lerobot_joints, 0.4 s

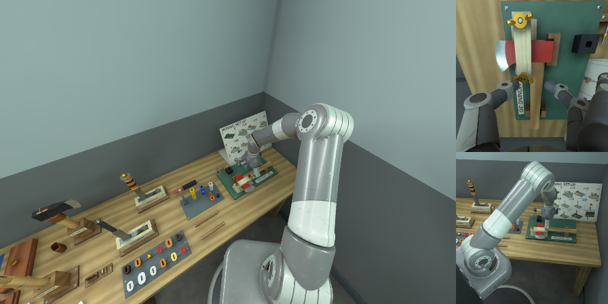R joints 13 47 28 101 -45 46 -14, 608 84 110, 0 0 -100, 81 58 0, 50, tips 0 -38 176, 30 123 158, 0 36 178, -30 122 159. Torso joints 807. Base. Camera 21 164 916, 68 7 -73, 10 -99 0
{"j1.pos": 12.7, "j2.pos": 47.4, "j3.pos": 28.0, "j4.pos": 101.3, "j5.pos": -44.8, "j6.pos": 46.0, "j7.pos": -14.1, "grip.pos": 33, "thumb_x.pos": 0.0, "thumb_y.pos": -37.8, "thumb_z.pos": 175.7, "index_x.pos": 30.3, "index_y.pos": 123.2, "index_z.pos": 158.3, "middle_x.pos": 0.0, "middle_y.pos": 35.5, "middle_z.pos": 178.1, "ring_x.pos": -30.3, "ring_y.pos": 122.0, "ring_z.pos": 159.2, "t1.pos": 807.3, "forward.pos": 0.0, "left.pos": 0.0, "turn_left.pos": 0.0}

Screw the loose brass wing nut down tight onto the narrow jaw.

{"j1.pos": 9.3, "j2.pos": 48.9, "j3.pos": 29.7, "j4.pos": 99.4, "j5.pos": -47.1, "j6.pos": 48.0, "j7.pos": -15.5, "grip.pos": 33, "thumb_x.pos": 0.0, "thumb_y.pos": -38.7, "thumb_z.pos": 175.7, "index_x.pos": 30.3, "index_y.pos": 123.6, "index_z.pos": 157.8, "middle_x.pos": 0.0, "middle_y.pos": 34.8, "middle_z.pos": 178.0, "ring_x.pos": -30.3, "ring_y.pos": 123.9, "ring_z.pos": 157.6, "t1.pos": 807.4, "forward.pos": 0.0, "left.pos": 0.0, "turn_left.pos": 0.0}
